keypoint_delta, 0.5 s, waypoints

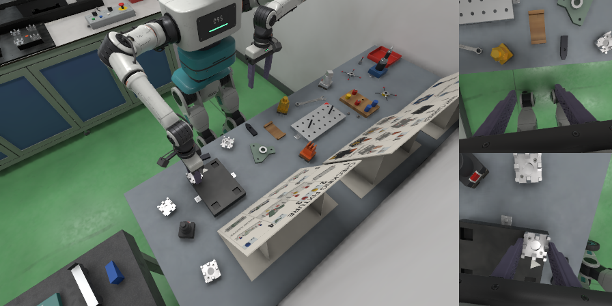R -156 760 406, 0 100 0, -60 0 80, 50. L 111 632 800, 0 100 0, -77 0 -64, 80. Base. Camera 1630, -2 83 55, 100 2 0

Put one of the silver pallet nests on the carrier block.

R500506500510500487491501513 L500500500500500500500500500
